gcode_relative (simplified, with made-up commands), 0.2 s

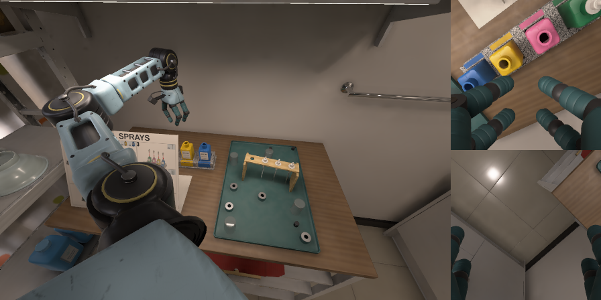R 537 -188 354, 0 0 -100, 0 100 0, 112, tips 19 -66 131, 19 66 131, -19 66 131, -19 -66 131. L 284 671 220, 0 -1 -100, -27 96 -1, 22, tips 18 19 131, 19 -19 131, -19 -19 131, -19 18 131. Base. Head 55 43. Camera 101 70 607, 42 60 -68, 82 -58 0

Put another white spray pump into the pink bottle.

T2 G91 G1 X32.0 Y-37.1 Z-1.6 A0.0 B0.0 C0.0 S21.6
